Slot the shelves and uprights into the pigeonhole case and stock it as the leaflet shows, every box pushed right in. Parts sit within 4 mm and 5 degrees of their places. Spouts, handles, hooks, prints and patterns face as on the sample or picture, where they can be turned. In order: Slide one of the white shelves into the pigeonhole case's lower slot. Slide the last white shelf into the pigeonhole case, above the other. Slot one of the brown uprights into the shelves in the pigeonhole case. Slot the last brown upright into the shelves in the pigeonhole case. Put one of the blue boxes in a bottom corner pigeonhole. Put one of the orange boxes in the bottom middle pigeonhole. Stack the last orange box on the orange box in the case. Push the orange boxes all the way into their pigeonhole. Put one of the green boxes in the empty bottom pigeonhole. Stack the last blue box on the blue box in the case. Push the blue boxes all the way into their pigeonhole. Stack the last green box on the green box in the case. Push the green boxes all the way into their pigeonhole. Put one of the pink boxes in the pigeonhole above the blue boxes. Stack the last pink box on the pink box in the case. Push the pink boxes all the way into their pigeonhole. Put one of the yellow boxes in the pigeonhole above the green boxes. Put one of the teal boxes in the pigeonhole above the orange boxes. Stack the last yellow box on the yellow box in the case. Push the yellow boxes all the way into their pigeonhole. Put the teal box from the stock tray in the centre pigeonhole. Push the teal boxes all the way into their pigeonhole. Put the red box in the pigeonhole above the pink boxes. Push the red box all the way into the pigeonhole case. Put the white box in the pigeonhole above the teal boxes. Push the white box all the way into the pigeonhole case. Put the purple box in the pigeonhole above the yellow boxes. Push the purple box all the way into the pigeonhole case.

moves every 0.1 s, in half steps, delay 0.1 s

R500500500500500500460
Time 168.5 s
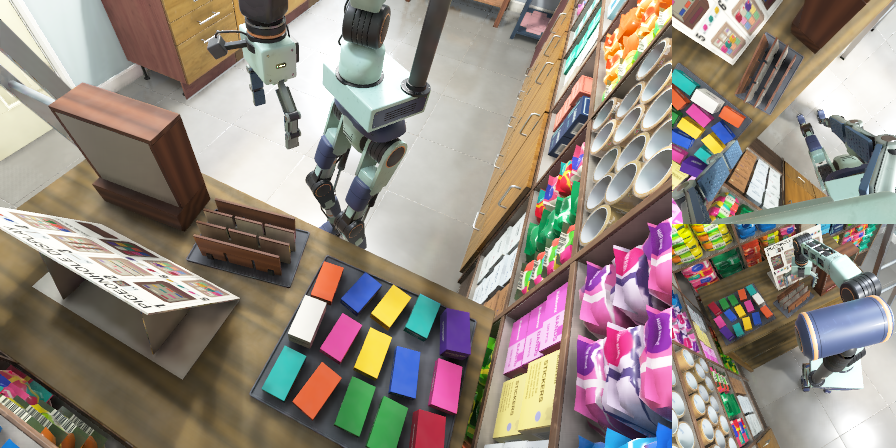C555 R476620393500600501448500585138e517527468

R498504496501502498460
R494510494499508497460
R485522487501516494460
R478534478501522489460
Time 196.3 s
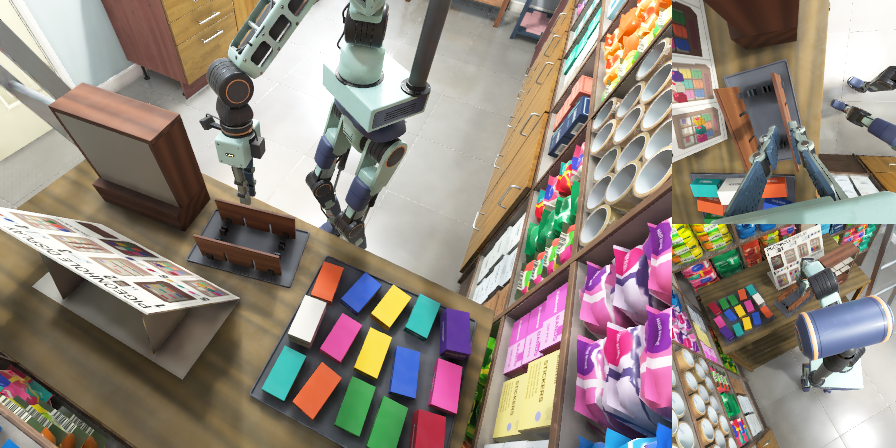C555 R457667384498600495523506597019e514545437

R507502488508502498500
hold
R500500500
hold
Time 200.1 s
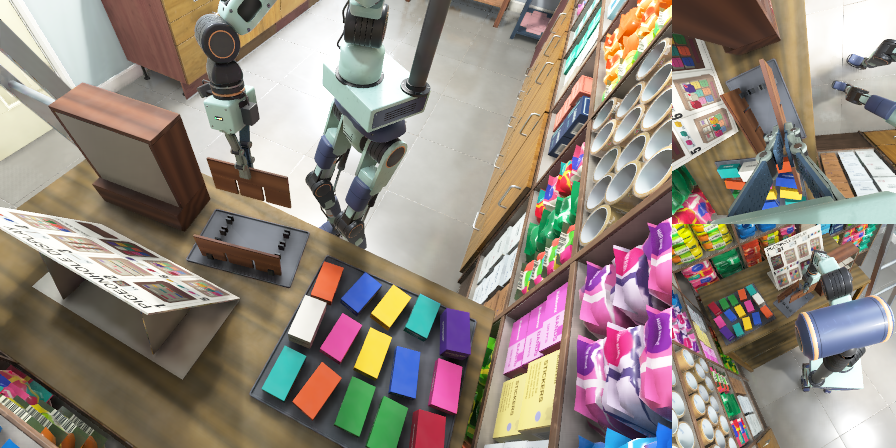C555 R457652393507598481540515591004e514537448

R481494549474522485500
R478496550471522486500
R478498550471522486500
R478498550474522485500
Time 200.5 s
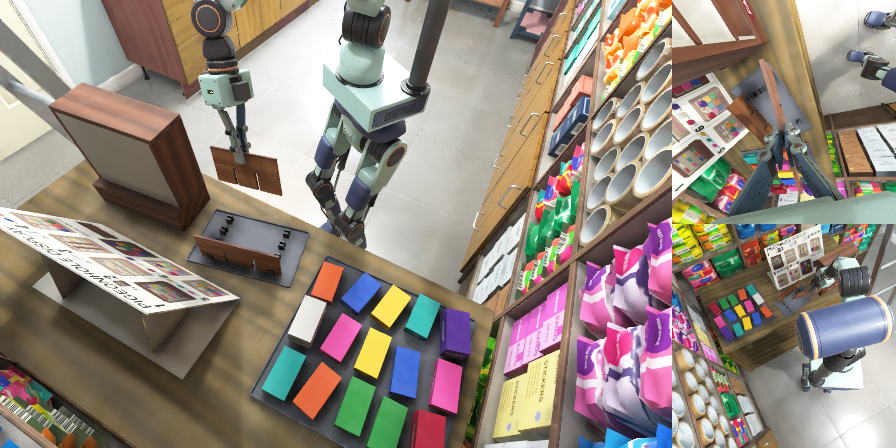C555 R453651404512590459557528578004e508532460

R478498547474522485500
R476500546474524485500
R475502548474524485500
R475502548474522485500
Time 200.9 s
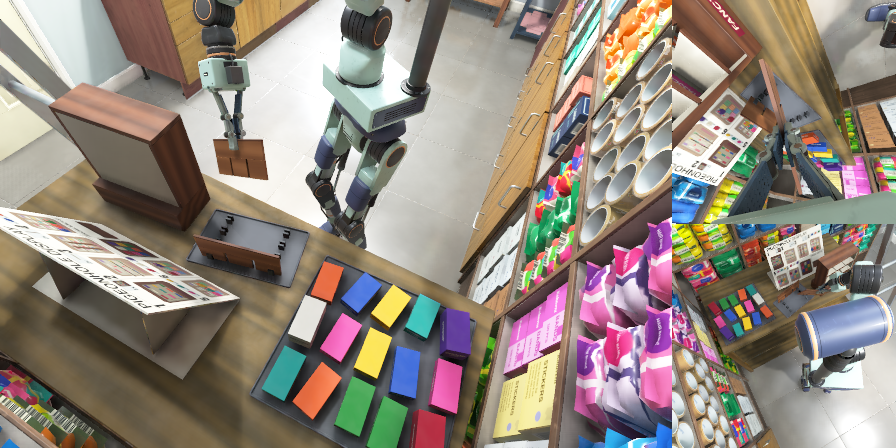C555 R448651414512579439572535560004e501532466

R473502547474522485500
R471504546474522485500
R471504546473522487500
R470504545473522487500
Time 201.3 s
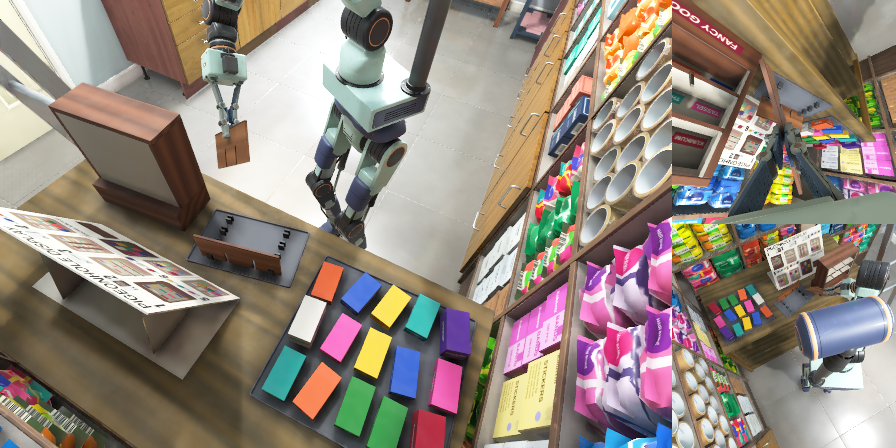C555 R442651424509563423585536539004e490535469

R468506544474524485500e432538510
R466508543472524484500e430544513
R464508542471524486500
R464508539473522487500
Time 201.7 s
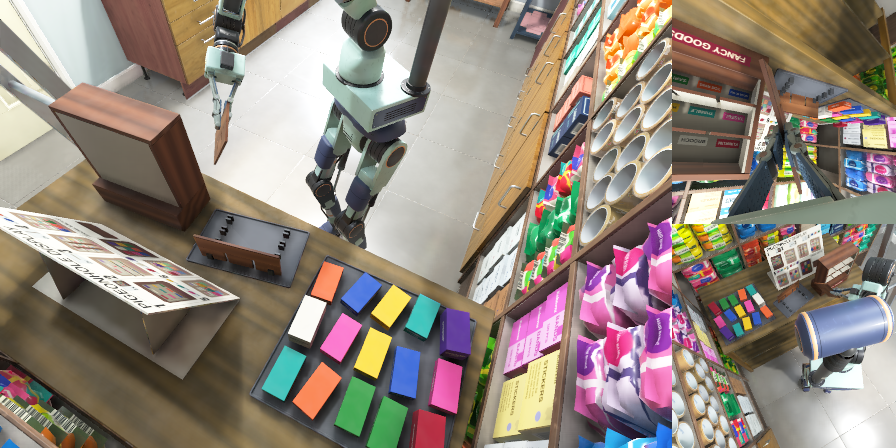C555 R435653434499545411593532516004e476543472

R462508538474522485500
R460510534474522485500
R458512533473524487500
R455512530471524486500
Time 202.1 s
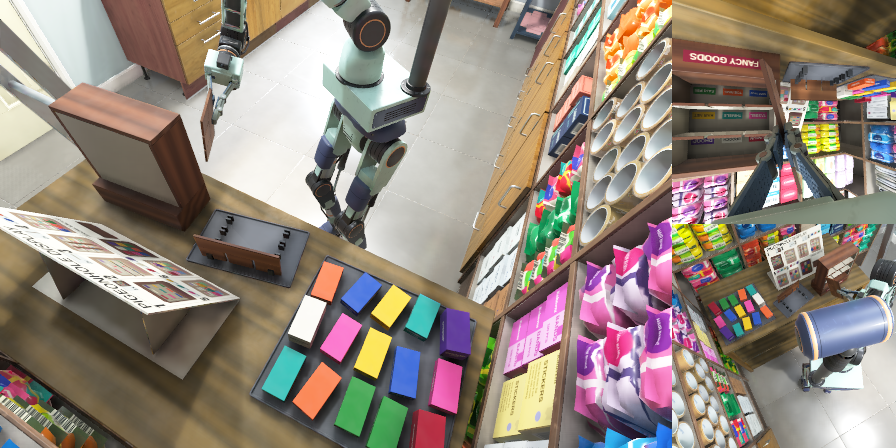C555 R427655442487527405597523494004e462554479

R453514526472524484500
R450516515474524485500
R450516506473522487500e466550547
R459512495476520489500e474540541
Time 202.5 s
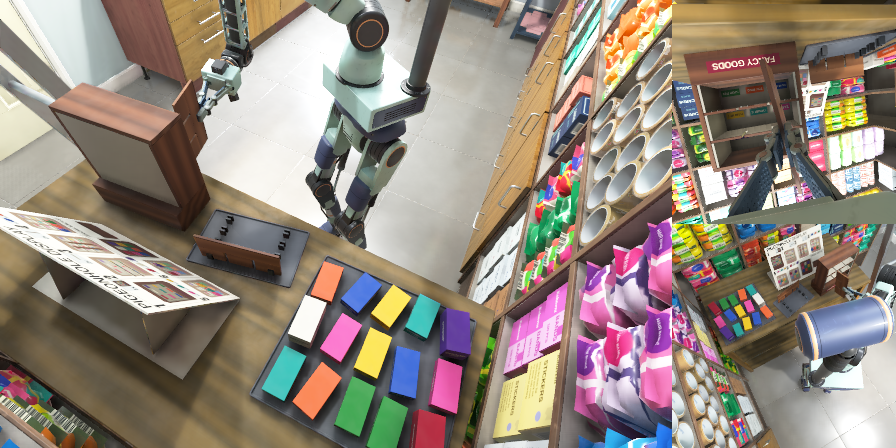C555 R416658446473509404596509473004e452566487

R469508487483516490500e485528519
R482504478491510495500
R490500478497504498500
R496498486
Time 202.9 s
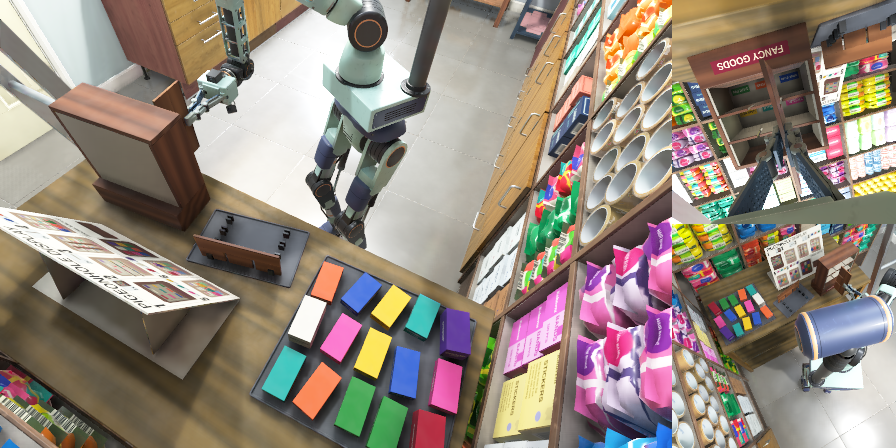C555 R410659443463500407593500463004e448573493

hold
hold
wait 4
R499502497497500501500
R499502495495500501500
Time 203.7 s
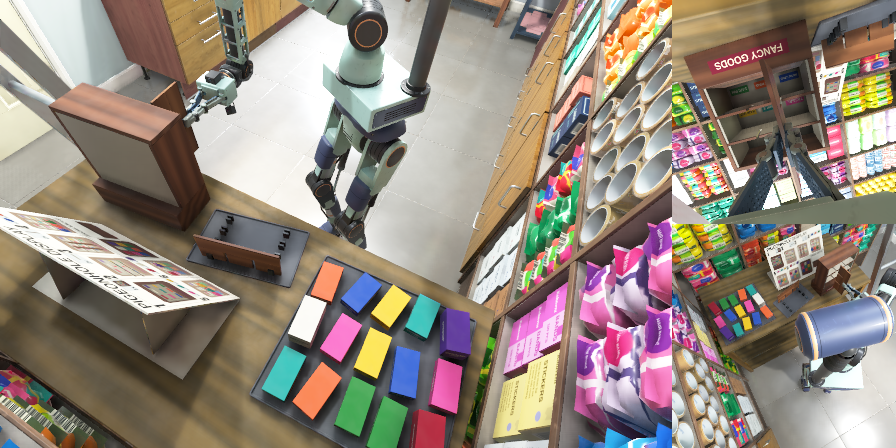C555 R410659442463500407593500463004e448573492

R498502492494502503500
R498502492494502503500
R495500488
R494500487
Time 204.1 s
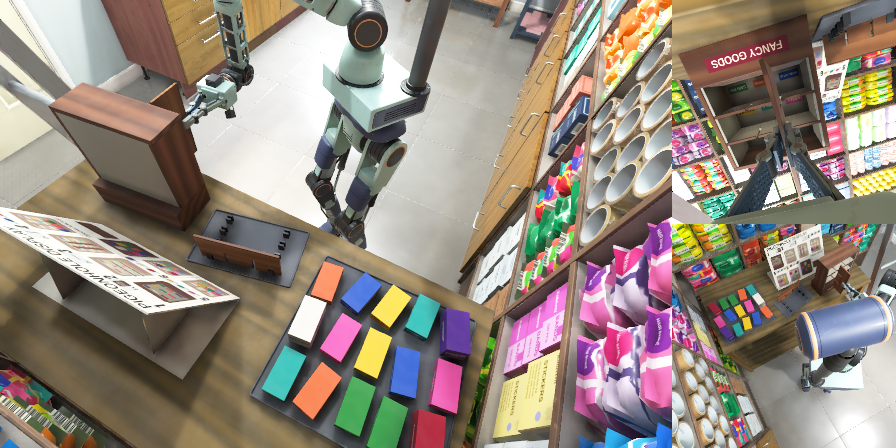C555 R410660441463496407593500463004e447576492

R497504489
R499506495
R499502495504500498500
R498496492506500497500
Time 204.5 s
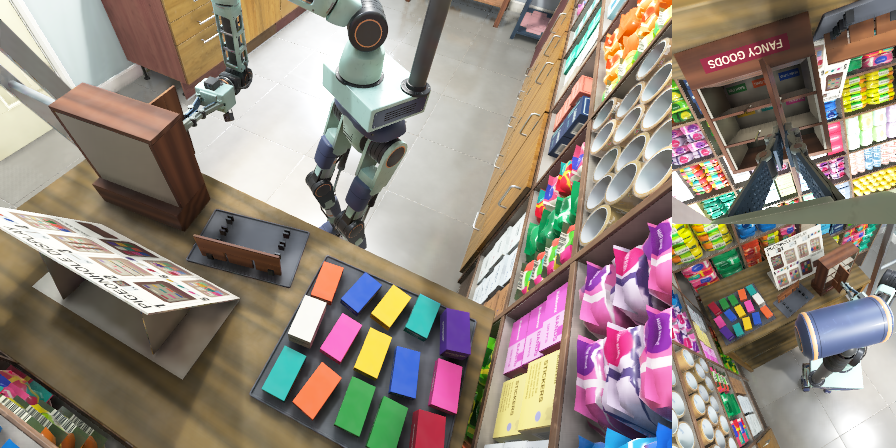C555 R409660438462495407593500462004e446577491

R497494489505500499500
R495494488504500500500
R494496490
hold
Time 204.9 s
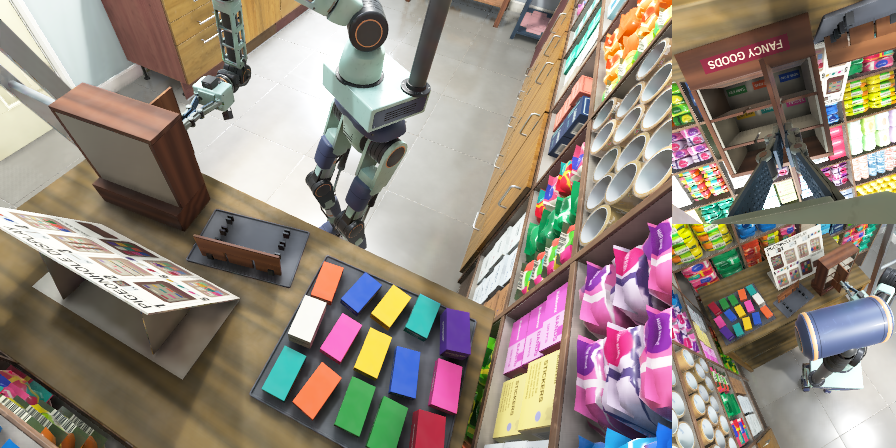C555 R408660437463500407593500463004e448573489

hold
hold
hold
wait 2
R494498487
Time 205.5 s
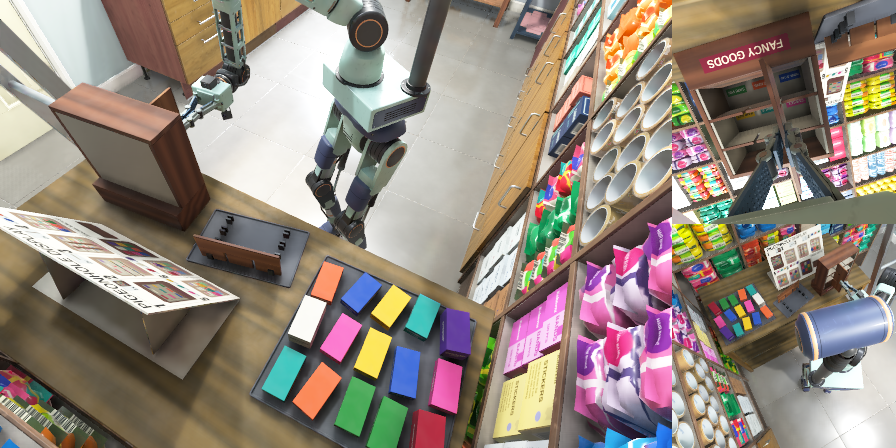C555 R408659436463500407593500463004e448573489

R489498475
R486498464
R484498459
R486498464
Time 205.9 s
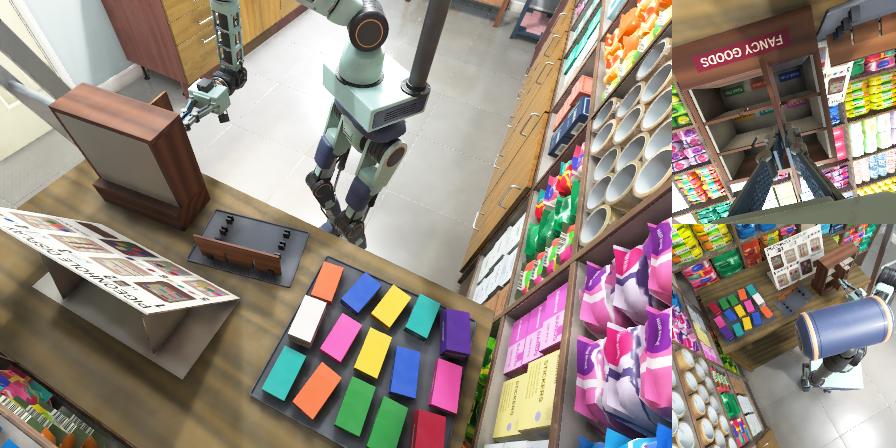C555 R406659431463500407593500463004e448573487

R490498473
R493498480
R493498484
R495498488
